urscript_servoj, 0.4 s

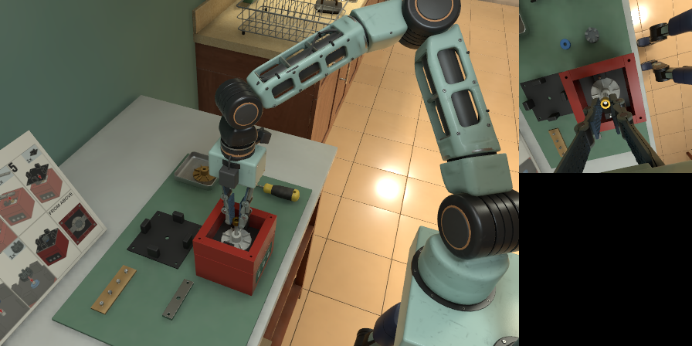R joints 56 48 78 113 -53 66 -45, 464 7 175, 0 0 -100, -100 0 0, 17. Torso joints 430. Base. Camera 223 575 855, 24 -70 -67, -93 -36 5
servoj([0.9692, 0.8448, 1.3593, 1.9762, -0.9239, 1.1501, -0.7920])
rq_move(224)
set_torso([0.430])
set_base([0.000, 0.000, 0.0000])

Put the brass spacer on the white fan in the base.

servoj([0.9574, 0.8543, 1.3364, 1.9857, -0.9425, 1.1286, -0.7810])
rq_move(255)
